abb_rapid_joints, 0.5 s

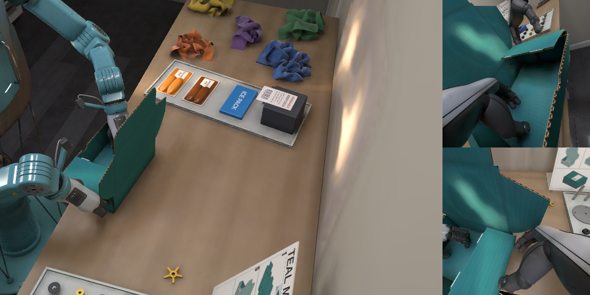R joints 31 14 -11 100 39 -101 46, 477 -140 939, -35 58 -74, 87 -10 -49, 66, tips 15 6 124, 20 87 125, 4 87 125. L joints 40 23 -51 100 37 -70 17, 465 46 880, -9 -3 -100, -78 62 5, 40, tips 15 -20 124, 21 -75 126, 4 -74 125. Torso joints 356. Base. Camera 960 -745 1883, -17 67 -72, 95 31 7
T_ROB_R: MoveAbsJ [30.8,13.8,-10.5,99.6,39.3,-100.6,46.4], vmax, fine, tool0;
T_ROB_R: g_MoveTo 66.0;
T_ROB_R: Set_thumb [15.5,5.9,124.5];
T_ROB_R: Set_index [20.5,87.0,125.2];
T_ROB_R: Set_middle [4.1,86.8,125.4];
T_ROB_L: MoveAbsJ [40.3,23.1,-51.5,100.3,37.3,-70.0,16.8], vmax, fine, tool0;
T_ROB_L: g_MoveTo 39.7;
T_ROB_L: Set_thumb [14.8,-19.7,124.2];
T_ROB_L: Set_index [21.1,-74.5,125.7];
T_ROB_L: Set_middle [4.2,-74.4,125.5];
Set_torso [356.2];
Set_base [0.0,0.0,0.0];

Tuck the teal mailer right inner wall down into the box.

T_ROB_R: MoveAbsJ [29.7,12.8,-13.8,103.9,32.9,-101.4,70.0], vmax, fine, tool0;
T_ROB_R: g_MoveTo 64.9;
T_ROB_R: Set_thumb [15.4,7.4,124.2];
T_ROB_R: Set_index [21.6,86.8,125.7];
T_ROB_R: Set_middle [4.2,86.3,125.4];
T_ROB_L: MoveAbsJ [40.2,22.8,-51.7,98.8,37.8,-69.9,16.4], vmax, fine, tool0;
T_ROB_L: g_MoveTo 46.8;
T_ROB_L: Set_thumb [14.4,-19.6,124.2];
T_ROB_L: Set_index [21.2,-74.4,125.2];
T_ROB_L: Set_middle [3.2,-87.4,129.5];
Set_base [0.1,0.2,0.0];
